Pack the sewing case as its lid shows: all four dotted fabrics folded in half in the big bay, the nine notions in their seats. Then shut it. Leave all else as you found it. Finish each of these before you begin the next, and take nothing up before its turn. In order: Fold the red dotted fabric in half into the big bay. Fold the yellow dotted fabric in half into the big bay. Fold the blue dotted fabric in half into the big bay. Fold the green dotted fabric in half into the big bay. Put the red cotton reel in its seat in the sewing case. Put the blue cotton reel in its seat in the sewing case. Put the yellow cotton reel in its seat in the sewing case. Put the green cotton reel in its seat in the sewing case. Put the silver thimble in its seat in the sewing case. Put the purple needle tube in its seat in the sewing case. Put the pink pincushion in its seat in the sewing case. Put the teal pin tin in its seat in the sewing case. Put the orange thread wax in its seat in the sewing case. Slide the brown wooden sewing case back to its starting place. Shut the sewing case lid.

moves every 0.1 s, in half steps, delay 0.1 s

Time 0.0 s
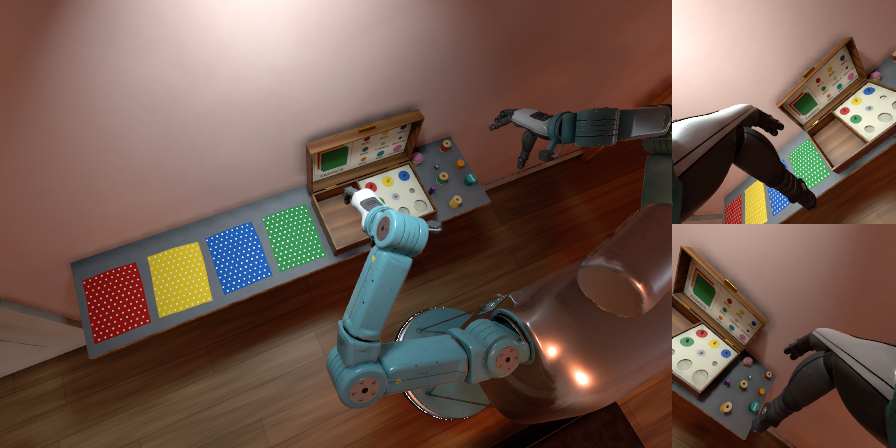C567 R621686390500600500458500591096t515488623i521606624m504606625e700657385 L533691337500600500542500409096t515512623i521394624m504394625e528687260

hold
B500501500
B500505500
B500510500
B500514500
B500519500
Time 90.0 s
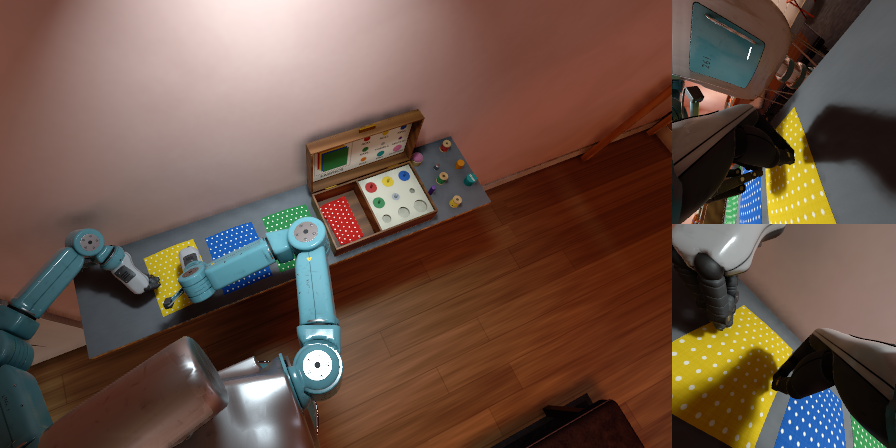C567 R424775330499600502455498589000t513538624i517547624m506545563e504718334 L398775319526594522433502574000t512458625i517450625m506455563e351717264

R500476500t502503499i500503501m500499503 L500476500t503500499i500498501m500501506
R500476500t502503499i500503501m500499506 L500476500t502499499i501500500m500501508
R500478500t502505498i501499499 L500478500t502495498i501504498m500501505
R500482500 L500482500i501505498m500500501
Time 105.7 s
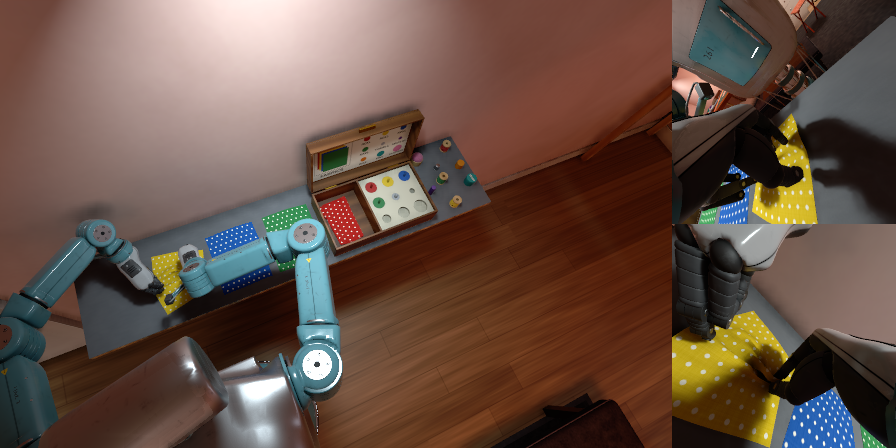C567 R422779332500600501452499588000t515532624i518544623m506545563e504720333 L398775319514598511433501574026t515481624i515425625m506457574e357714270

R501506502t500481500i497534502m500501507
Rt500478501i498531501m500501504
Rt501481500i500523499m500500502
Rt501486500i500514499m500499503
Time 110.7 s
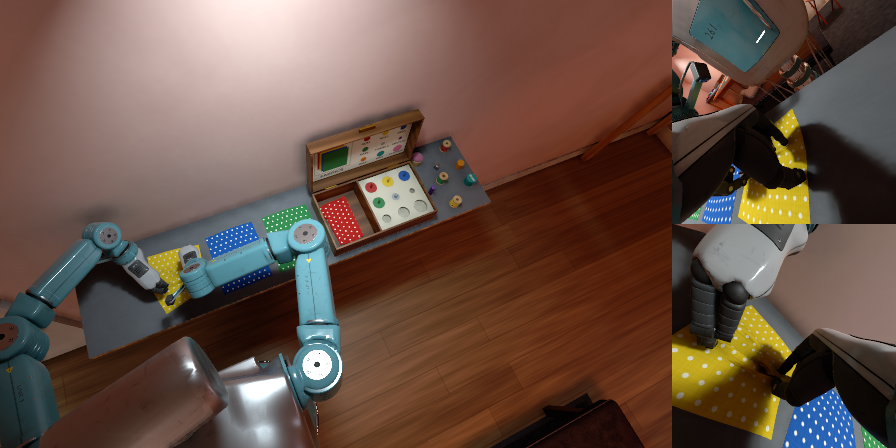C567 R422780333500600501452499587000t516539620i517553620m507544571e504720333 L398779319507599507424501565028t515485625i515428626m506457574e358715271

Rt501510498i501493499m500500497 Lt499494500
Rt500503500i500498501m500500497 Lt500494500i500502500
Rt499500501i498500501m500500497
Rt499499501i499501501m500500497 Lt500493500
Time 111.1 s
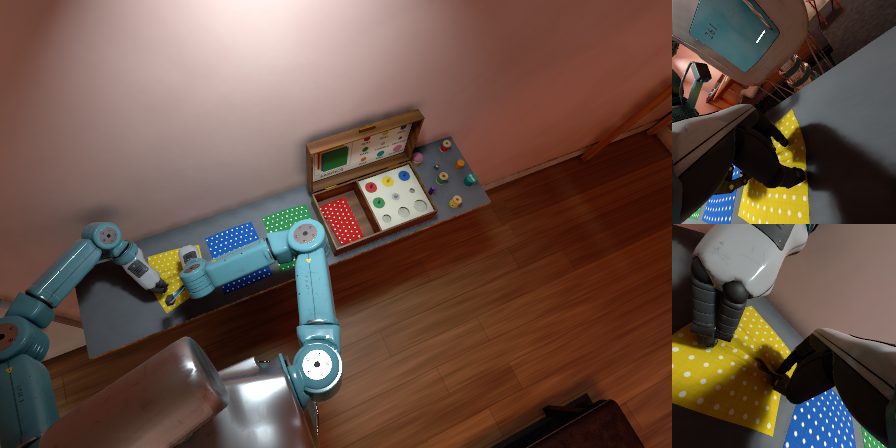C567 R422780333499600501452498587000t516540621i517555623m507544567e504720333 L398779320507599507424501565026t515484625i515429626m506457574e358715271

Rt499497501i499502501m500500497
Rt499496502i499502502m500501498 Lt500496499i500503499
Rt499496502i499503501m500501500 Lt500486497i501513497m500500499
Rt499496502m500500502 Lt501478495i503520495m500500497
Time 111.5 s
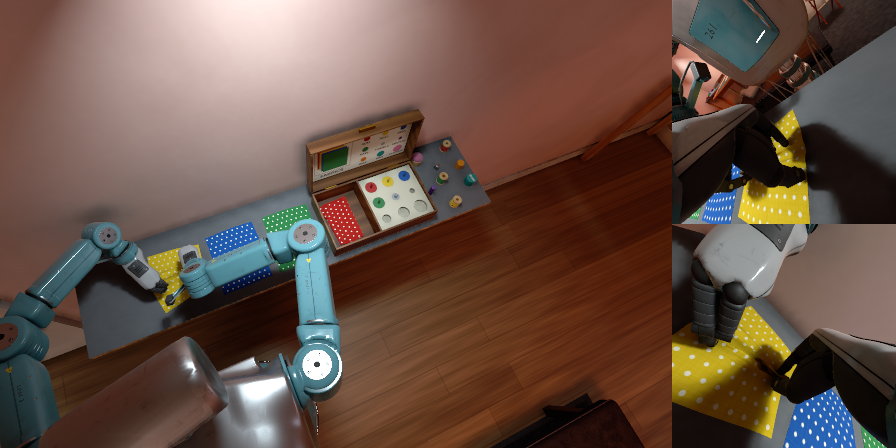C567 R422780333499600502452498587000t516538622i516556624m507544565e504720333 L398779320507599507424500565025t515483625i515431625m506457574e358715271

Rm500499504 Lt502477495i503518495m500500497
Ri500502501m500499504 Lt502486497i502509497m500500497
Rm500500503 Lt500498500i499500501m500500497
Rm499500503 Lt500503501i499497502m500500497
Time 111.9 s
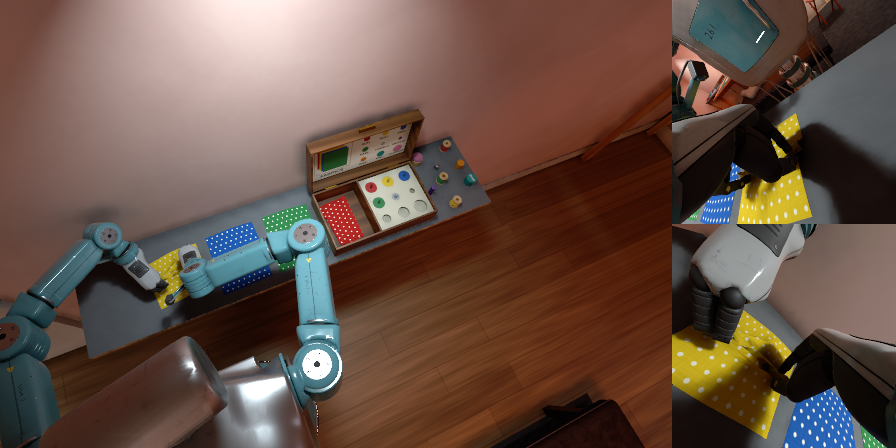C567 R422779333499600502452498587000t516538623i516559625m507543569e504720333 L399780319508599507424501565000t516464621i518448621m506457570e358716271

Rt499496501 Lt500504502i499496503m500500497
Rm500500502 Lt500505502i499496502m500500497
Lm500499498
Rm500500501 Lt499504502m500499500
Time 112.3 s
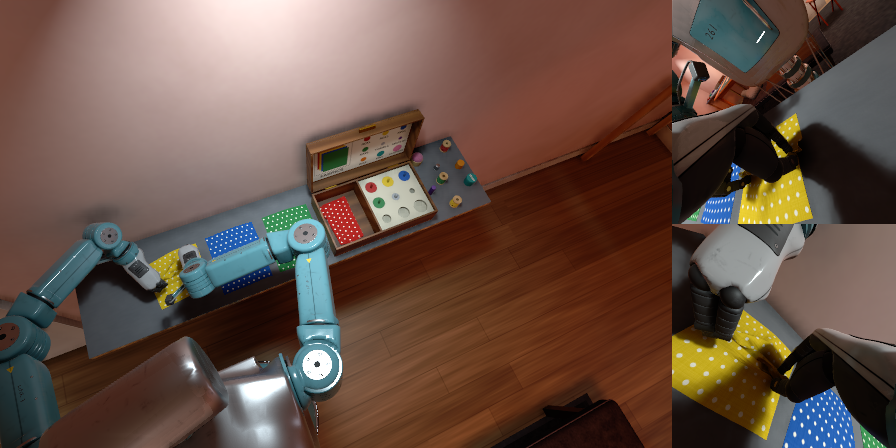C567 R422779333499600502452498588000t516537623i516559625m506543572e504720333 L399780319508599507424502565000t516465622i516445624m506456566e358716271

Rm500500501 Li499496502m500500502
Lt499505502m500500503
Rt500497501 Lt499504501m500500503
Rt500502500i500496499 Lt500498500i500503499
Rt500507498i501491497m500500498 Lt500492498i501508497m500500499
Rt501512496i502487495m500500497 Lt501488497i502512496m500500497
Ri502490496m500500497
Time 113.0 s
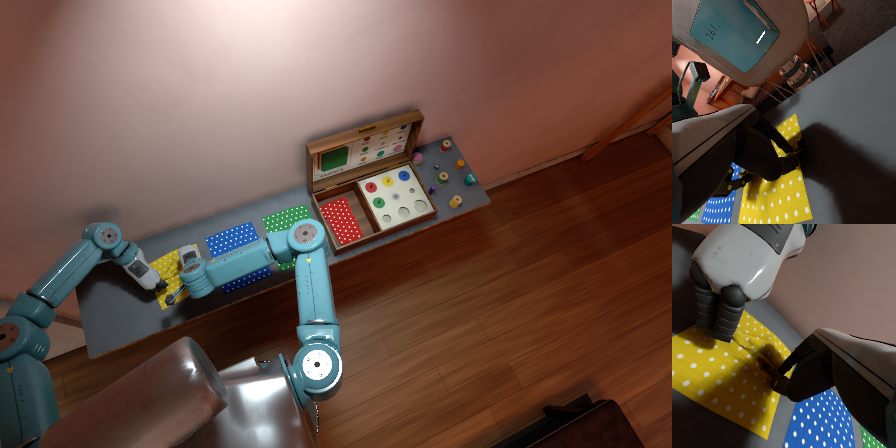C567 R422779332499600501452498587000t515538623i516555624m506543572e504720333 L399780319508599507424501565000t515464623i517448623m506456569e358716271

Rm500500497 Lt501490497m500500497
Rm500500497 Lt501489496i502509496m500500497
Rm500500497 Li502510496
Rm500500497 Lm500499498
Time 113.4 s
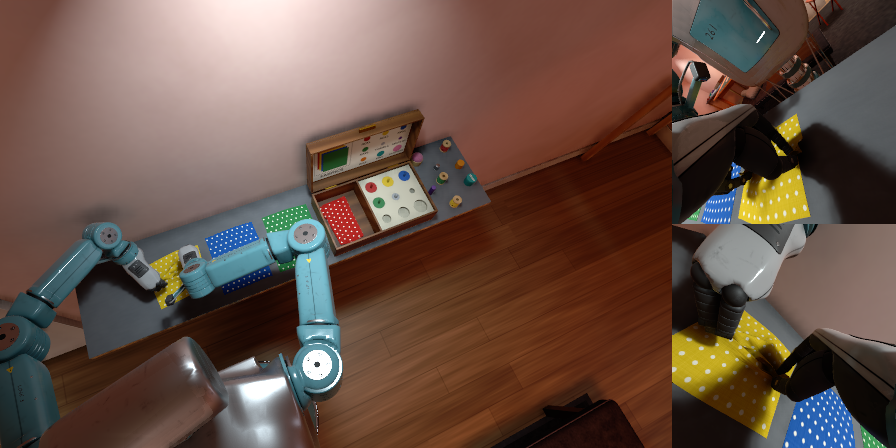C567 R422779332499600501452498587000t516539623i517554623m507544567e504720333 L399780319508599507424501565000t516464623i517449623m506456565e358716271

Rm500500497
Rm500500497 Lt501488496
Rm500501498 Lm500500499
hold
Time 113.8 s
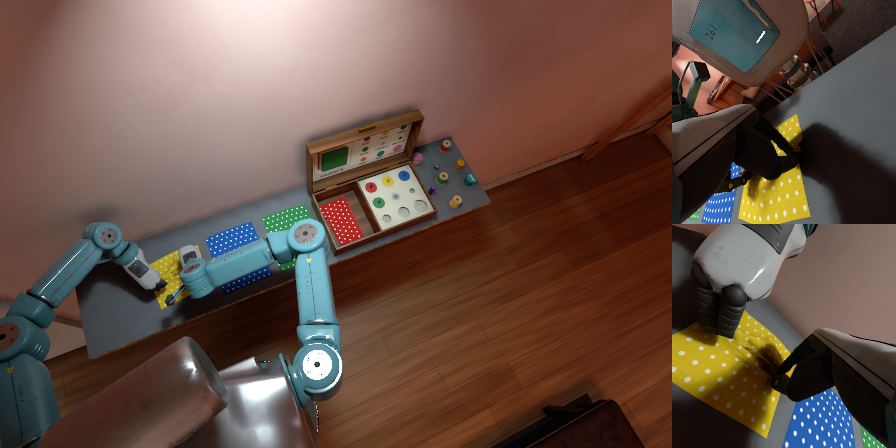C567 R422779332499600501452498587000t516539623i517554623m507545563e504720333 L399780319508599507424501565000t516464623i518449623m506455563e358716271

Rm500501499
L500504500
R500498500 L499500498502502499500
R500492500 L499492498
R500484500 L499484498503504498500
R500478500 L501478497505504497500
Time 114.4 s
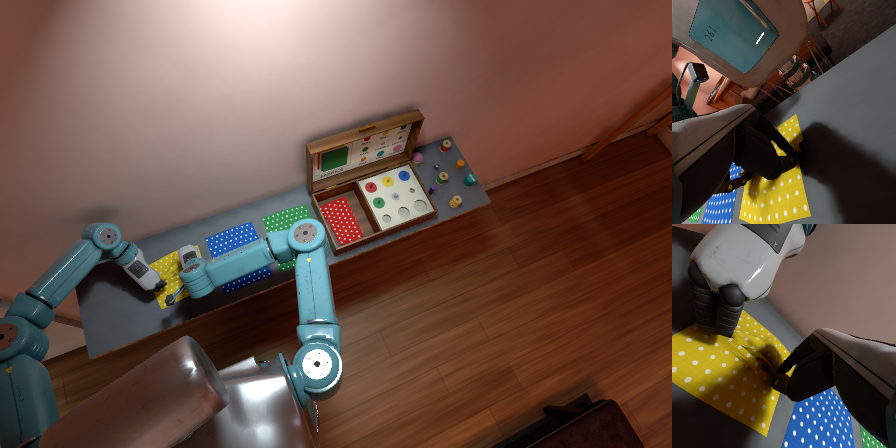C567 R422778332499600501452499587000t516539623i517554623m507545563e504719334 L399779319508599508425501566000t516464623i518449623m506455563e357715270

R502476499e501480504 L501476497504504495500
R502476499 L499476498502506496500t501489497
R500476500 L500476500503506498500t500493498i500505498
R500478500 L502478499503504498500t500497500i500502500
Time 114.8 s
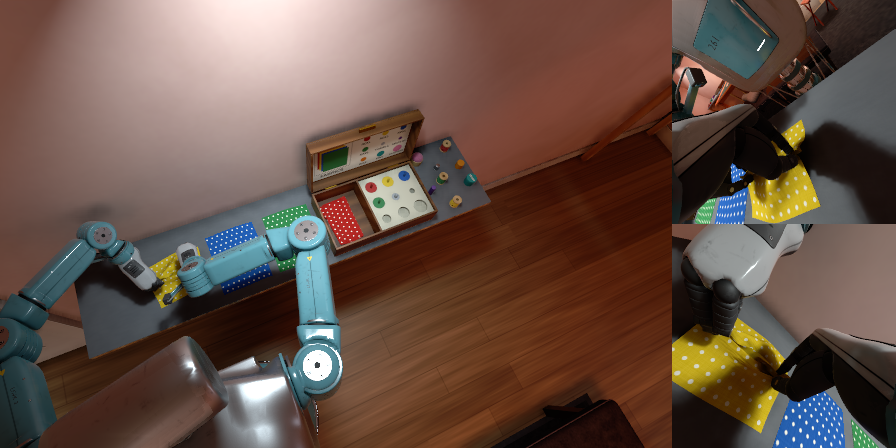C567 R423773332499600502452498587000t516539623i517554623m507545563e504716334 L399774319511599510428501569000t516464623i517449624m506455563e355713269

R501476497 L501478497503504498500t500496499
R502476499 L499476498503504498500m500500501
R502476499 L501476497505506497500t500495499i500504499
R499478498 L501480497
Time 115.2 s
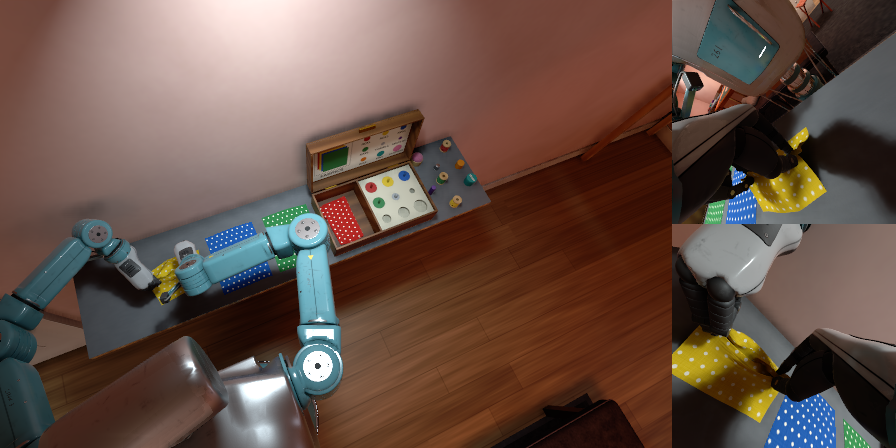C567 R423768332499600501452498588000t516539623i517554623m507545563e504713335 L399769319513598513430500571000t515464624i517449624m506455563e354711268

R499482498 L499484498502504496500e496486498
R500488500 L500488500t501494498i501505498e497488499
L500494500
hold
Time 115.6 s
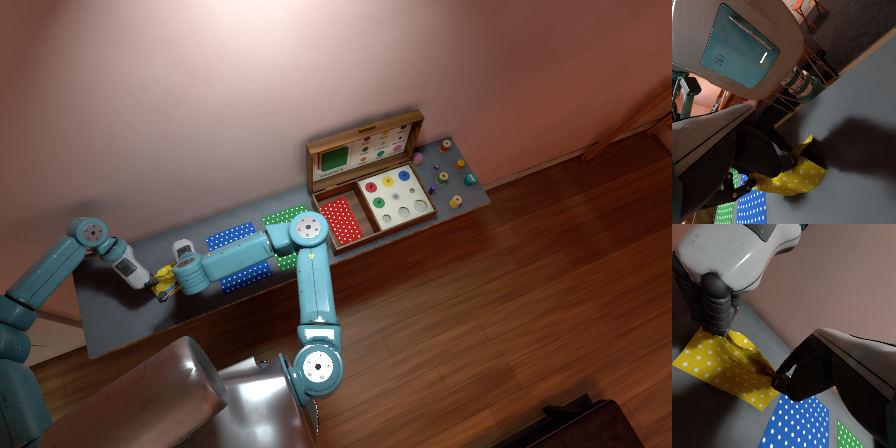C567 R423765332499600501452498587000t516539623i517554623m507545563e504712335 L399765318515598514432500573000t515464624i517449624m506455563e353709268

Li501505499
hold
hold
hold
Lt501493498
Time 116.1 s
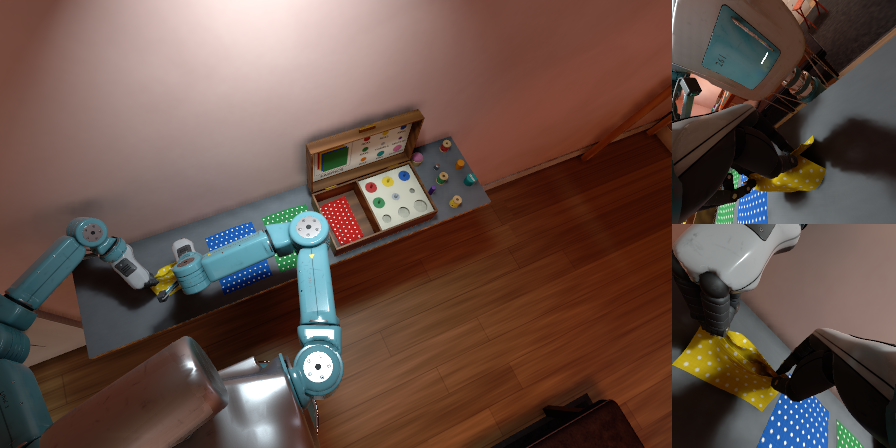C567 R423765332499600501452498587000t516539623i517554623m507545563e504712335 L399765318515598514432500573000t515464624i517449625m506455564e353709268

R500498500 L500498500
R501490497 L500488500
R502478496 L500476500
R501466497497500499500 L501464497
R501460497e499472503 L501460497
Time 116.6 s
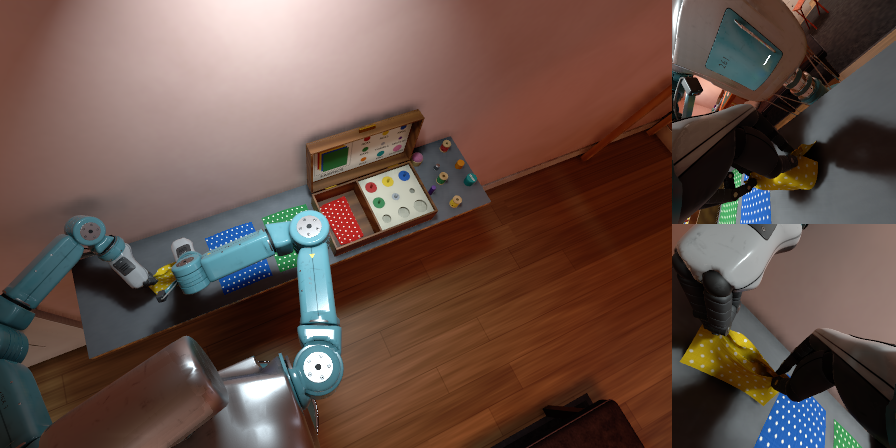C567 R423762331499600501452499587000t516539623i517554623m507545563e504711335 L399762318515598514432500573000t515464624i517449625m506455564e353708268

R500462500499498498500 L502462496500498500500
R498468501499492498500 L504466492500494500500
R493472504501482497500 L506472487498484501500
R490476507502470496500 L508478483497474502500
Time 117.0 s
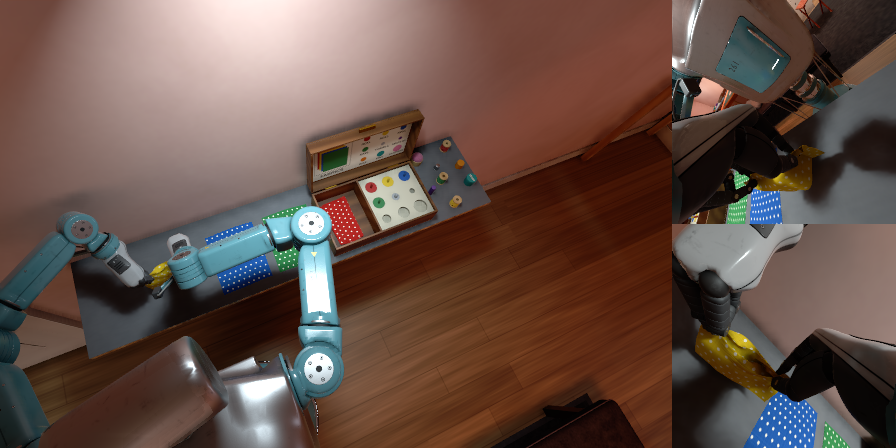C567 R423754331501600500446500584000t516539623i517554623m507545563e505705336 L400754317514598514428500569000t515464624i517449625m506455564e350704265

R487478509504464495500 L510480482497468502500e472482473
R487482509504464495500 L511480483497466502500
R487482506503466498500t501510496 L511482483497468502500
R486482504503468498500 L511482483497470502500
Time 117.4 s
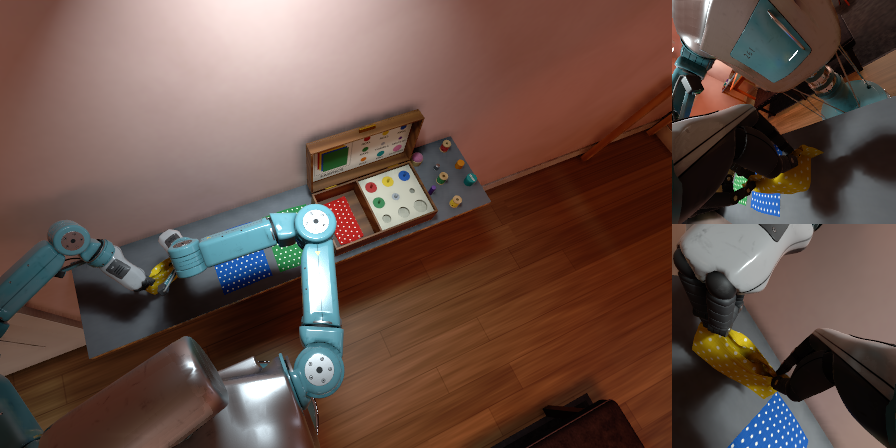C567 R420750333503600504426500568000t516539623i517554623m507545563e507702336 L402750313508599515414500550000t515464624i517449625m506455564e345700260

R486482504503468498500 L512482485496470501500
R485484503503468498500 L511484488496470501500
R485484503503468498500e503484501 L511484488497470499500
R487484502503468498500 L513484487497472499500
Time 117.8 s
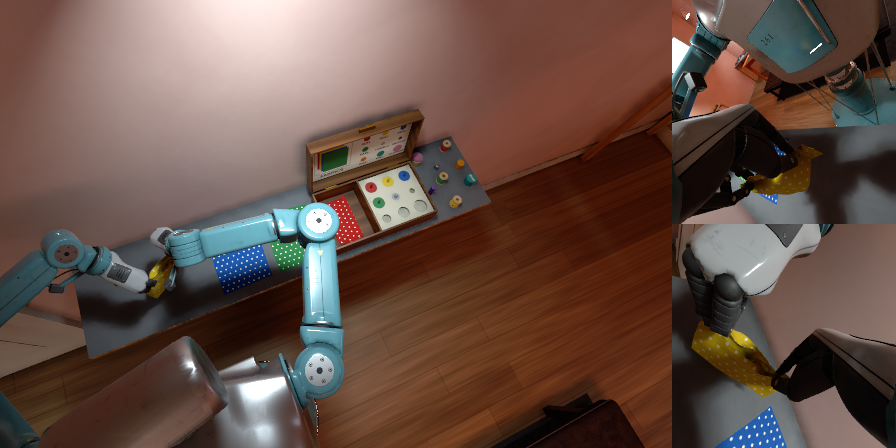C567 R417746334504600507414500552000t516539623i517554623m507545563e508701336 L404746310505599514406500533000t515464624i517449625m506455564e342699257

R486486500504470499500 L512486490496472501500e489482483
R486488500504470499500 L513488491496470501500e493476486
R483488499504468499500 L513488491497470499500
R482488498504468499500 L513488491497472499500
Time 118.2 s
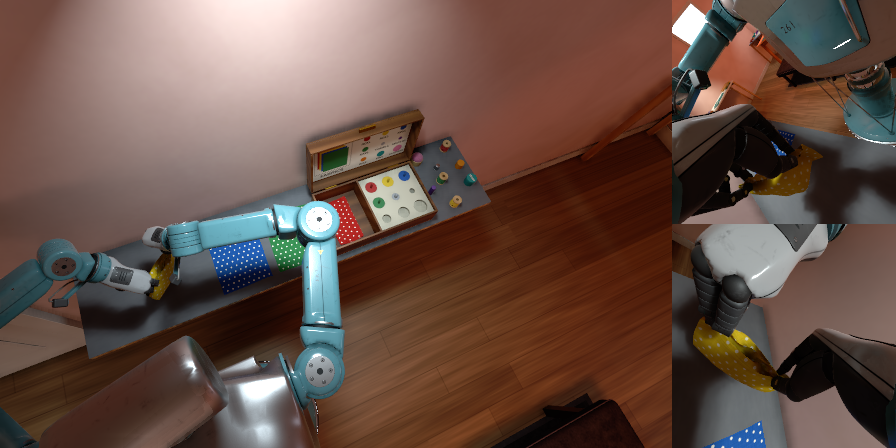C567 R414743334503599511404500528000t516539623i517554623m507545563e507698336 L407743308501599512400500509000t515464624i517449625m506455564e339694252

R483490497504468499500 L512490492496472501500
R485492495504468499500 L513490494496470501500
R485492495504468499500 L516492495497470499500
R484492494504468499500 L514492496497470499500
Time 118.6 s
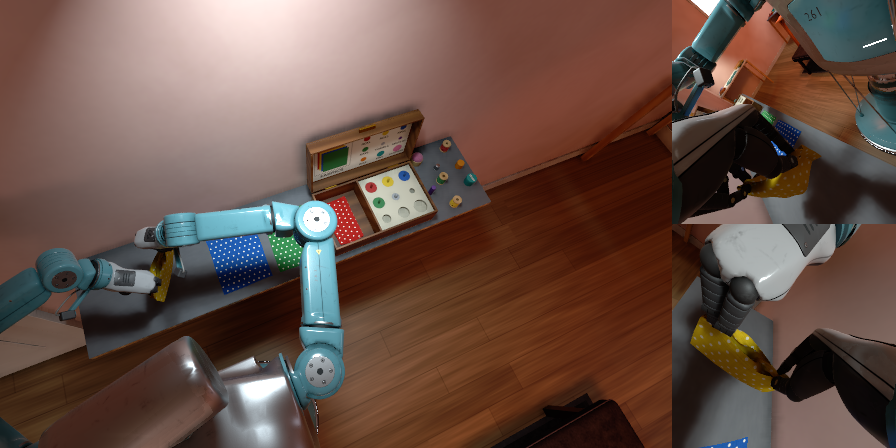C567 R410741333500599515400500505000t516540623i517554623m507545563e506698336 L409741306499600509401500488000t515464624i517449625m506455564e338691250

R484494494504468499500 L512494497496472498500
R484494494506470501500 L512494497496472498500
R483496492506470501500 L512496497497470499500e503470493
R485498491506468501500 L513496498497470499500
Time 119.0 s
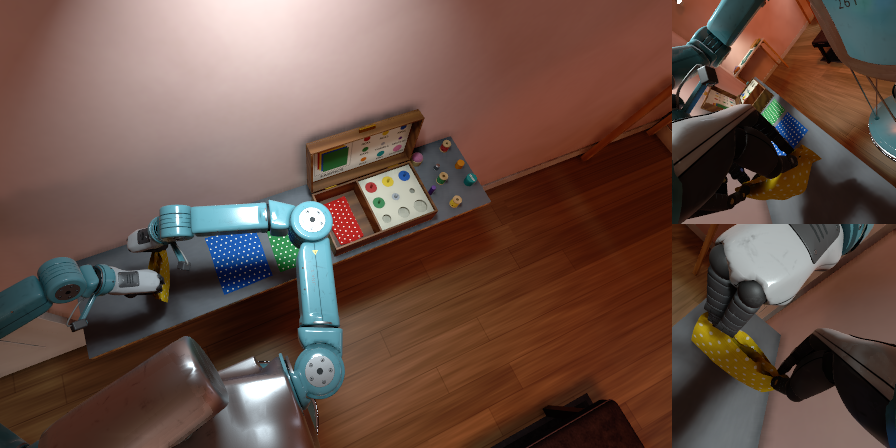C567 R406740332496598518402500482000t516540623i517554623m507545563e503699336 L412740306498600506406500467000t515464624i517449625m506455564e338686248

R486498490506468501500 L513496498496470498500
R486498490504470502500 L512498500496472498500
R487498492503474501500 L510498501497478499500
R491500494503482501500 L508500502499484498500
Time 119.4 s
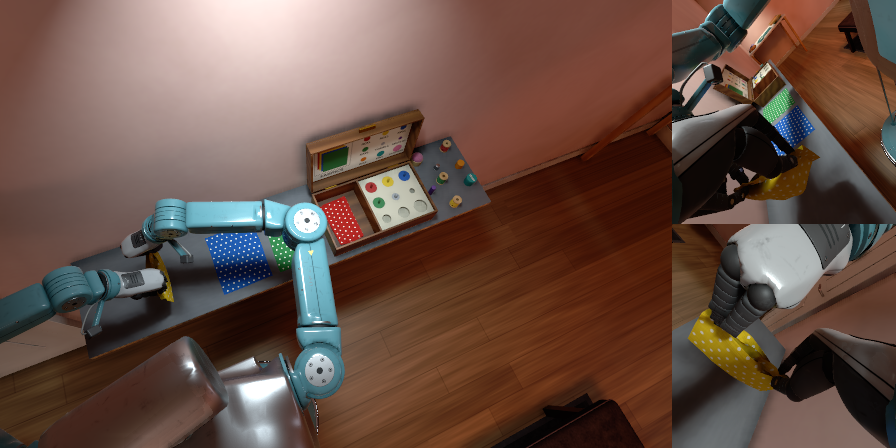C567 R403739330491598520408500462000t516540623i517554623m507545563e500701335 L414739305498600503414500449000t515464624i517449625m506455564e339682248

R495500496503490501500 L504500502499490498500
L502500499
hold
hold
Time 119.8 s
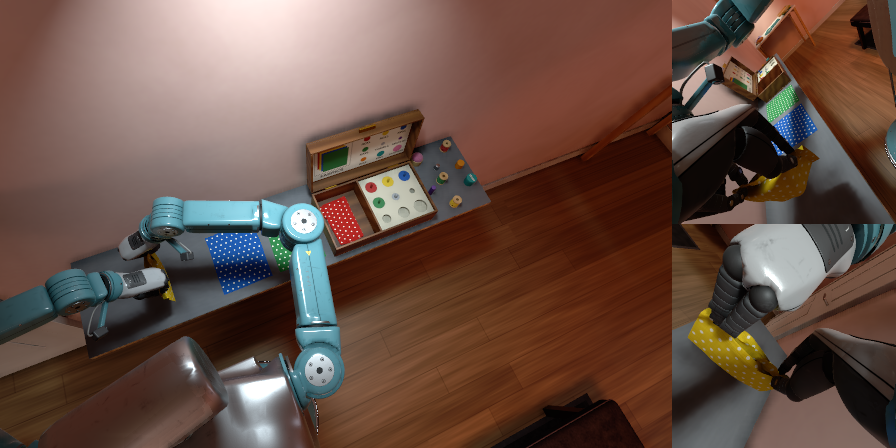C567 R403739330490597521410500457000t516540623i517554623m507545563e499701335 L415739305498600503416500445000t515464624i517449625m506455564e339681248

hold
hold
hold
B500499500
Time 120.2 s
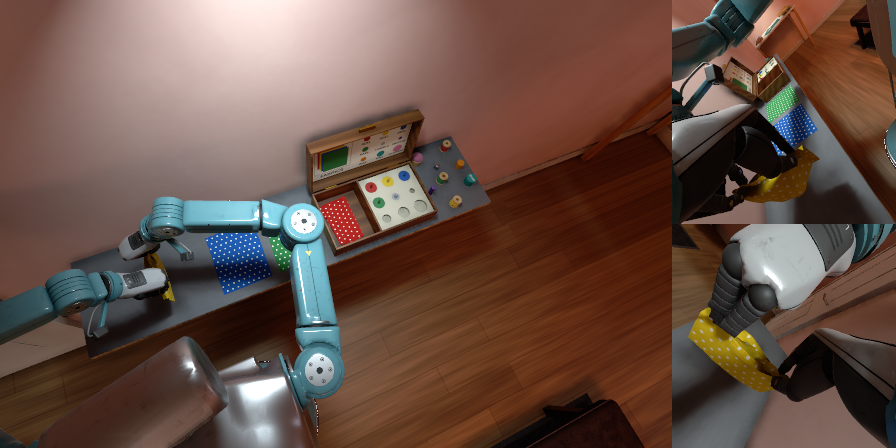C567 R403739330490597521409500458000t516540623i517554623m507545563e499701335 L415739305498600503416500445000t515464624i517449625m506455564e339681248

B500495500
B500489500
B500480500
B500472500
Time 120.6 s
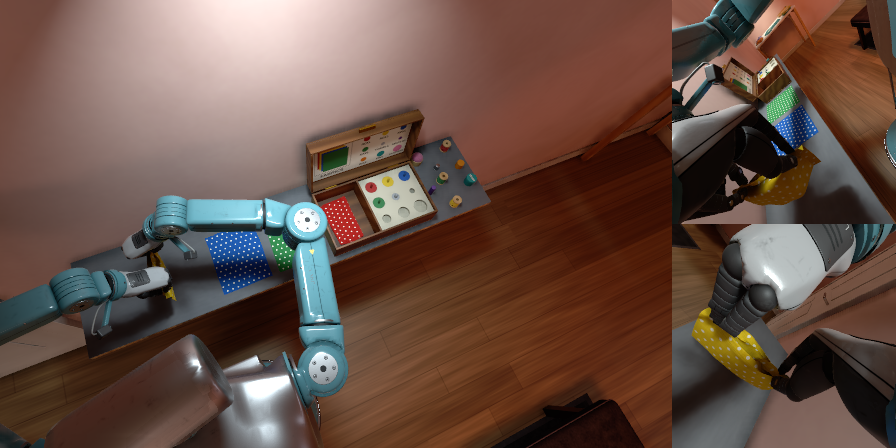C567 R407739331490597521409500458000t517540623i517554623m507545563e503701337 L419739307499600503416500445000t515464624i517449625m506455564e344681250

B501464500
B501457500
B501451500
B500445500
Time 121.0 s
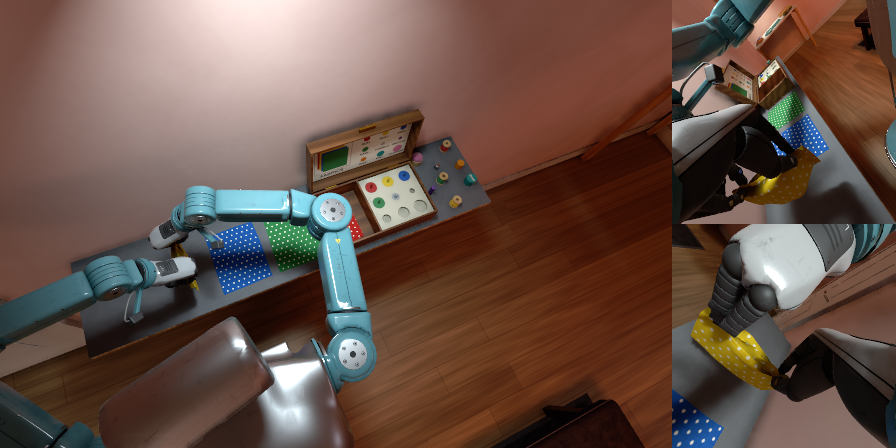C567 R423739340490597521409500458000t517540623i517554623m507545563e520701345 L436739315499600503416500445000t515464624i517449625m506455564e360681258

B500440500
B501437500
B501434500
B501432500
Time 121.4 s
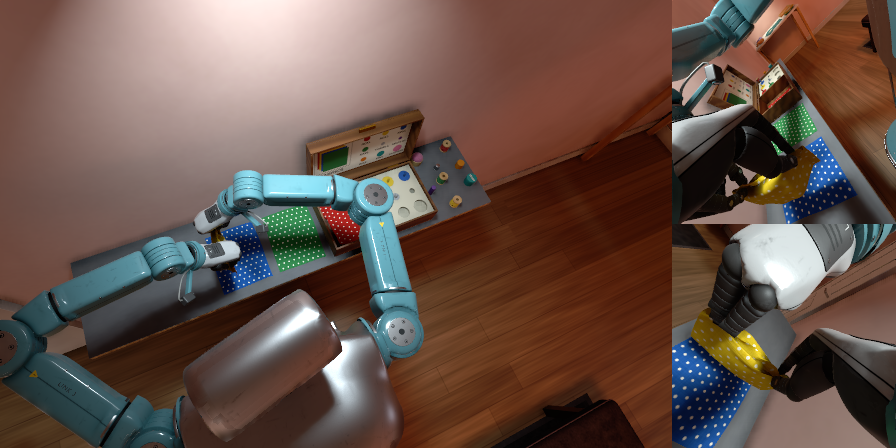C567 R449739351490597521409500458000t517540623i517554623m507545563e545701357 L461739327499600503416500446000t515464624i517449625m506455564e385681270

B501431500
B501431500
B501431501
B501433501
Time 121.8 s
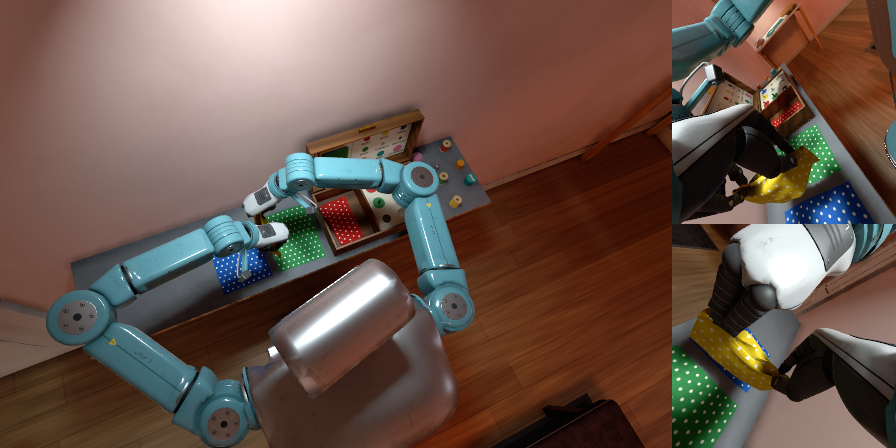C567 R476739365490597521409500457000t517540623i517554623m507545563e573701370 L489739340498600503416500445000t515464624i517449625m506455564e413681283

B501437500
B500441499
B500445500
B501450500
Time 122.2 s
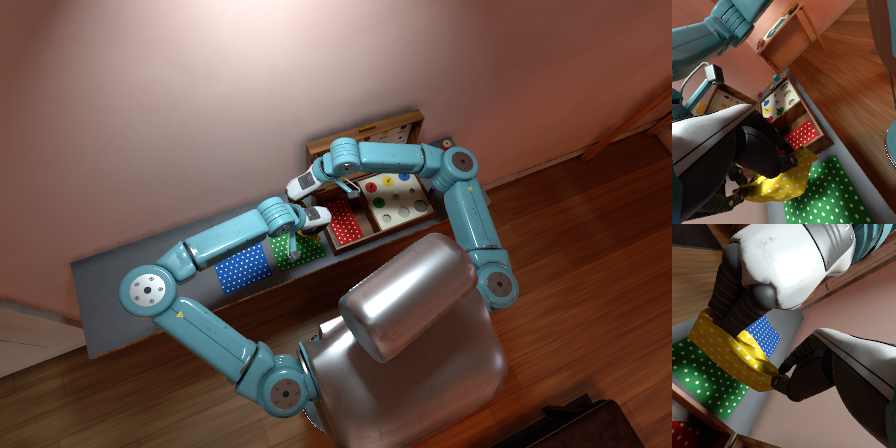C567 R501739376490597521409500458000t517540623i517554623m507545563e597701381 L513739352498600503416500445000t515464624i517449625m506455564e437681294

B501457500
B500464500
B500471500
B500479500
